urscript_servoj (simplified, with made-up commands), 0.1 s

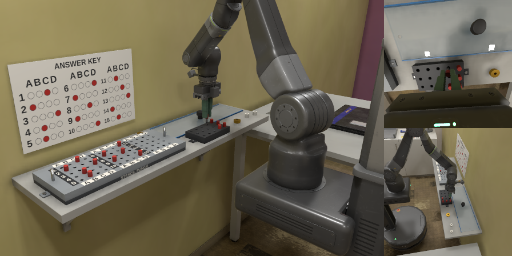R joints 14 42 91 0 47 -14, 511 -185 68, 0 -1 -100, -1 -100 1, 11. Torso joints 487. Base. Camera -270 814 498, 61 -71 -36, -76 -65 1
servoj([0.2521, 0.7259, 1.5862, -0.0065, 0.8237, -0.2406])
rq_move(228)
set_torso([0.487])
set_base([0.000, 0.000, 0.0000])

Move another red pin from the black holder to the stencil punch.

servoj([0.2035, 0.6764, 1.5768, -0.0067, 0.8854, -0.1924])
rq_move(240)
